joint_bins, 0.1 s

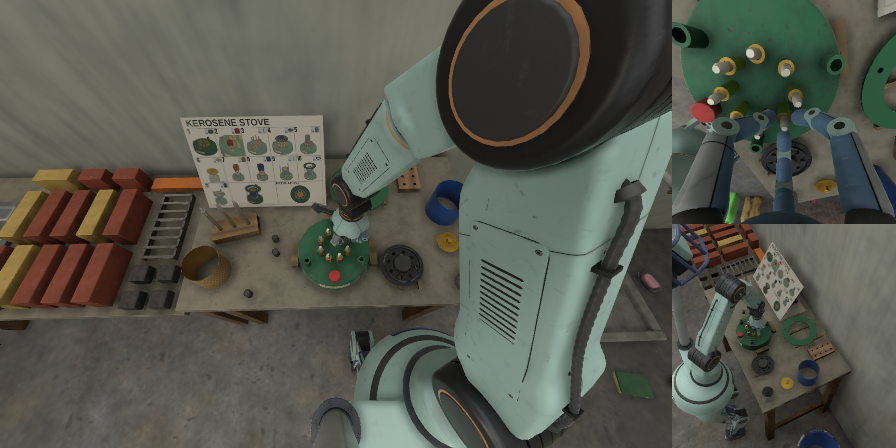R joints -27 23 129 -8 20 83, 325 177 113, 3 2 -100, 66 -75 0, 21, tips 0 -18 147, 16 9 146, -16 9 146. Torso joints 294. Base. Head 0 62. Camera 35 210 747, 46 0 -89, 0 -100 0

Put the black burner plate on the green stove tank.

128 122 127 130 135 126 66 128 121 128 134 132 128 122 132 128 128 128 128 128 128 128
